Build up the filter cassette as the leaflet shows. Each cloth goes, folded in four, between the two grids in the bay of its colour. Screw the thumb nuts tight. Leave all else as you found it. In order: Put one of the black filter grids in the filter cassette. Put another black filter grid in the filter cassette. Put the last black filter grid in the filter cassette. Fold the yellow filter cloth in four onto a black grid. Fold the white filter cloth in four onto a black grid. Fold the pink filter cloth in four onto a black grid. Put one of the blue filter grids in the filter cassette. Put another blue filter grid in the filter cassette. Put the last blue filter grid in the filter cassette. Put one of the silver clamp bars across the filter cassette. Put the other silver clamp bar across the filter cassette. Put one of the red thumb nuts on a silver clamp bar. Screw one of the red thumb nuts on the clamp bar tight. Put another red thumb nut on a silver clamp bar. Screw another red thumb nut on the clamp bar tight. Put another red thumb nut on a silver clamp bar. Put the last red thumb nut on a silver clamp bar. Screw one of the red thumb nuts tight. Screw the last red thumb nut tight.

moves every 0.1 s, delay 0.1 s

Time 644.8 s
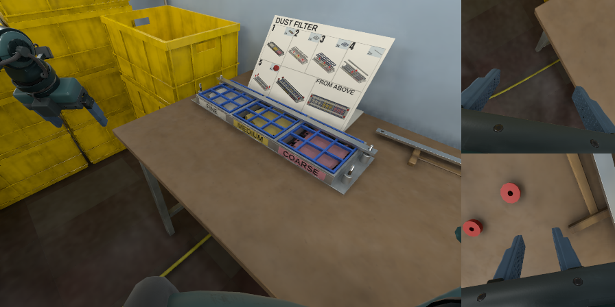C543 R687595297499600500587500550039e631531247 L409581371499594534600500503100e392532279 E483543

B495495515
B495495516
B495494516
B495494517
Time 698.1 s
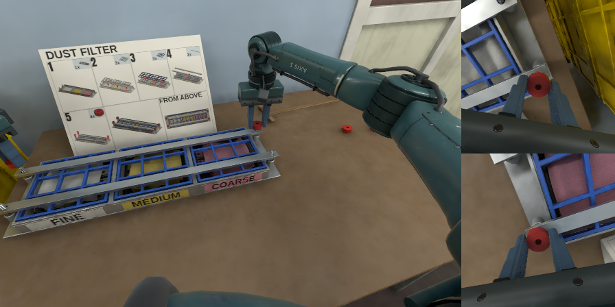C543 R523596390500600500401500485029e569545332 L373593350500600500407500536030e388536276 E483543

hold
hold
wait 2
R500500500500503500500
R500501500500516500500
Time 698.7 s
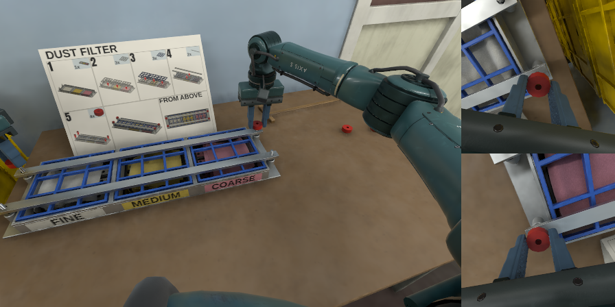C543 R523596390500600500401500487029e569545331 L373593350500600500407500536030e388536276 E483543

R500502500500530500500
R500502500500536500500
R500503500500537500500
R500503500500537500500
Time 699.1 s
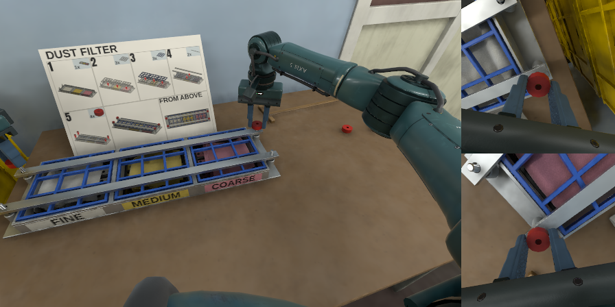C543 R523596390500600500406500533029e569546332 L373593350500600500407500536030e388536276 E483543

R501503500500537500500
R501503500500538500500
R501502500500538500500
R501502500500537500500
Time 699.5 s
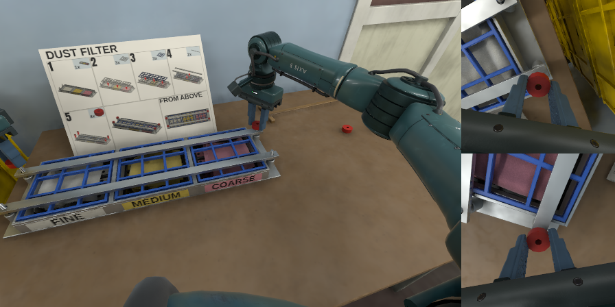C543 R523596390500600500436500577029e569546331 L373593350500600500407500536030e389536276 E483543

R501502499500537500500
R501503499500538500500
R502503499500538500500
R502503499499537500500
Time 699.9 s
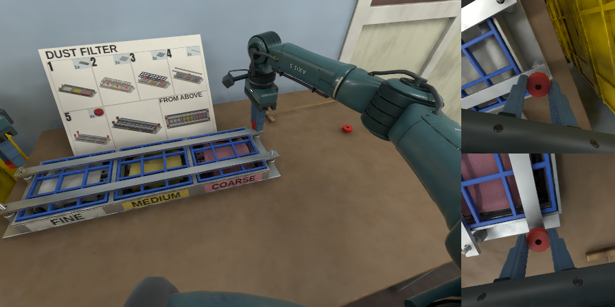C543 R522596390500600501485499599029e569547331 L373594350500600500407500536030e389536276 E483543

R502502499499537500500
R502503498499538500500
R502503498499537499500
R502503498499537499500
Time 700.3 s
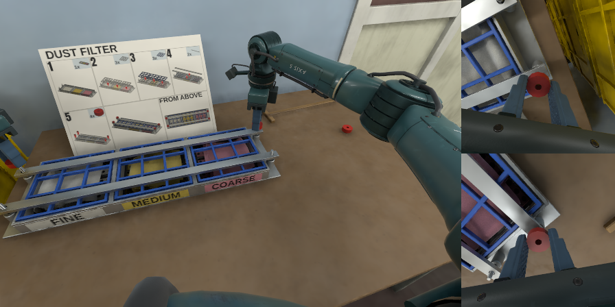C543 R522596391500600501538500593029e568547331 L373594350500600500407500536030e389536276 E483543

R502503498499538500500
R502503497499538500500
R502503497499534499500
R501503497499520499500
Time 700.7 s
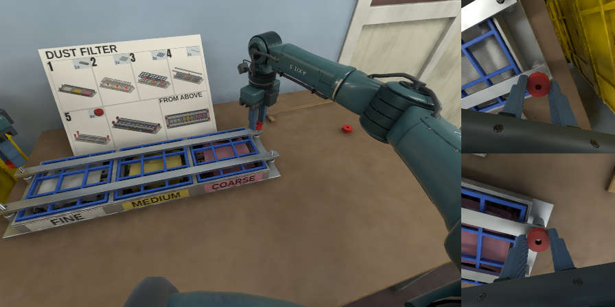C543 R523596391499600501579500561029e569548331 L373594350500600500407500536030e389536276 E483543

hold
R501503497499501499500
hold
hold
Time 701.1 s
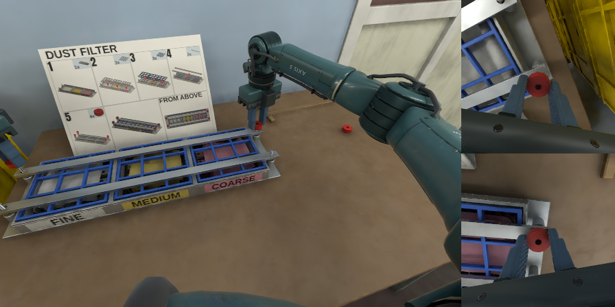C543 R523596391500600501583500555029e569548331 L373594350500600500407500536030e388536276 E483543

R501503497499503500500
R501503498499516500500
R501503499498529499500
R501503499498536499500
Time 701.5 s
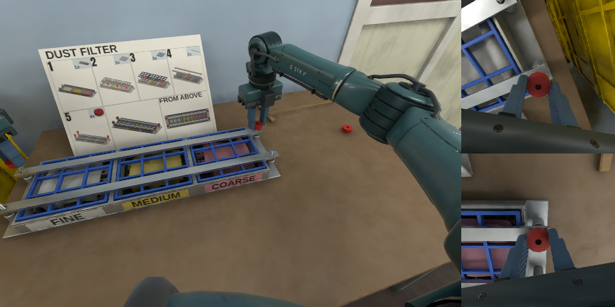C543 R523596391500600501593500536029e568548331 L373593350500600500407500536030e388536276 E483543

R500503500499537500500
R500503500499537500500
R500503500499537500500
R501503500499537500500
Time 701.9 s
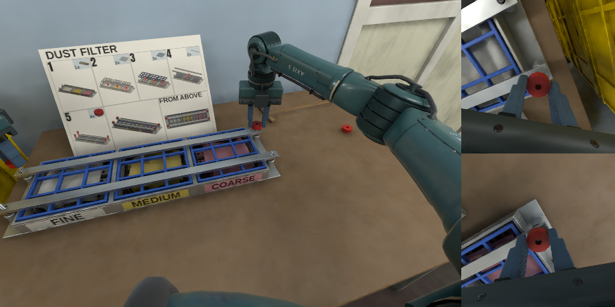C543 R523596391500600500599500483029e567549331 L373593350500600500407500536030e388536276 E483543

R500503500500537500500
R500503500500538500500
R500502500500538500500
R500502500500537500500
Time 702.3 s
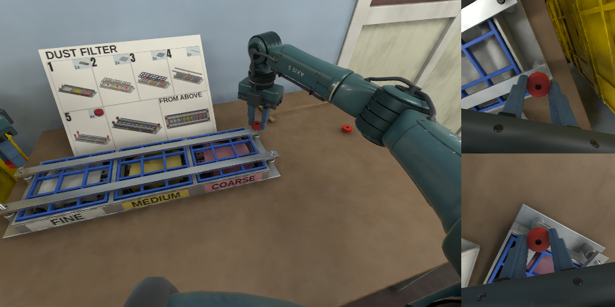C543 R523596391500600500576500435029e567550331 L373593350500600500407500536030e388536276 E483543

R500503500500537501500
R500502500500537500500
R500502500500538500500
R500502500500538500500
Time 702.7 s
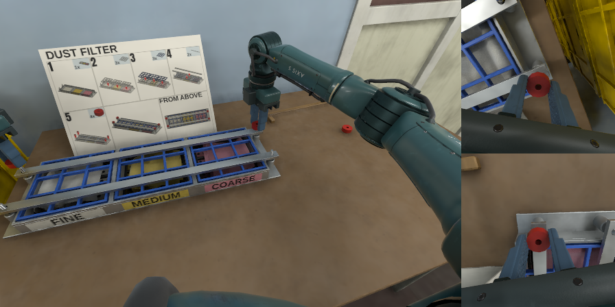C543 R523596391500600500538500408029e567550331 L373593350500600500407500536030e388536276 E483543

R500502500500537500500
R500502500500537500500
R500502500500538500500
R500502500500538500500
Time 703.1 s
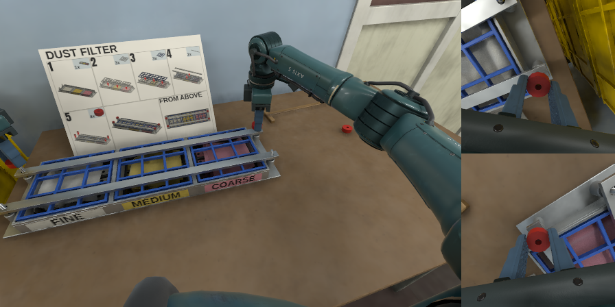C543 R523596391500600500478500402029e567552331 L373593350500600500407500536030e388536276 E483543

R500502500500534500500
R500502500500520500500
R500502500500507500500
hold
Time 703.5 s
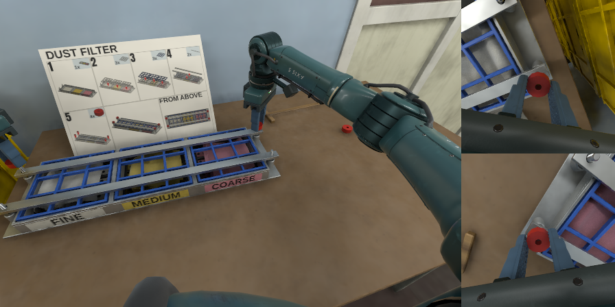C543 R523596390500600500449500414029e567552331 L373593350500600500407500536030e388536276 E483543

hold
R500503500500500500500
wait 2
R500502500500500500513
R500501500
hold
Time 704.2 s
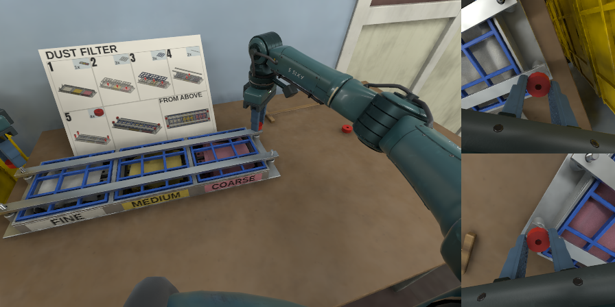C543 R523596390500600500448500414036e567552331 L373593350500600500407500536030e388536276 E483543

hold
hold
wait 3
R500500501500477500500
R500500501500454500500
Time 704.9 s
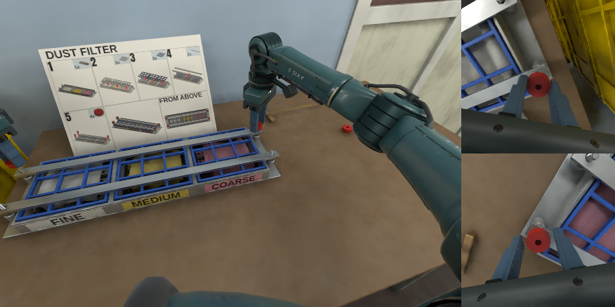C543 R523596390500600500451500413042e567552331 L373593350500600500407500536030e388536276 E483543

R499500500500444500500
R499500500500444500500
R500500500500444500500
R500500500500444500500
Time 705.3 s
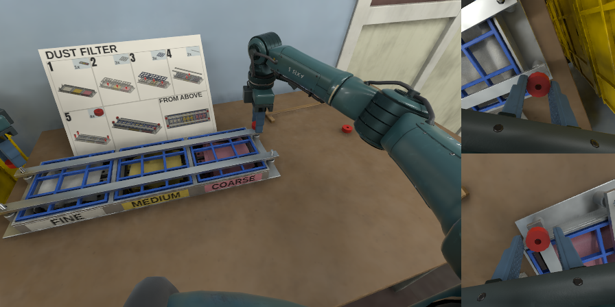C543 R523596391500600500528500404042e567550331 L373593350500600500407500536030e388536276 E483543

R500500501500444500500
R500500501500444500500
R499500500500443500500
R500500500500443500500
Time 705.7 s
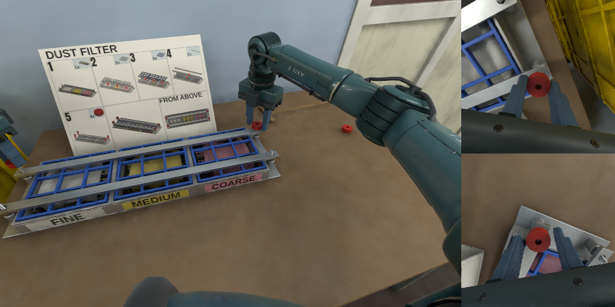C543 R523596391500600500589500455042e568549331 L373593350500600500407500536030e388536276 E483543

R500500500500444500500
R500500500500444501500
R500500500500444501500
R500499500500444500500
